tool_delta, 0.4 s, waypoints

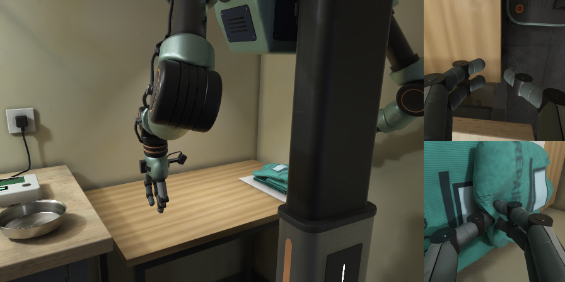R 349 444 1244, -36 74 56, -41 -67 62, 0, tips 0 -8 145, 12 5 148, -12 4 147. L -140 378 828, -2 99 15, 46 14 -88, 22, tips 0 20 145, 12 -19 147, -12 -19 146. Base. Camera 520, 0 24 97, 100 -1 0

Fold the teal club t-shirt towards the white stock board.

R500496497500500500500t500528482i500475486m500479488 L500500500500500500501t500500500i500499500m500500500 B500500500
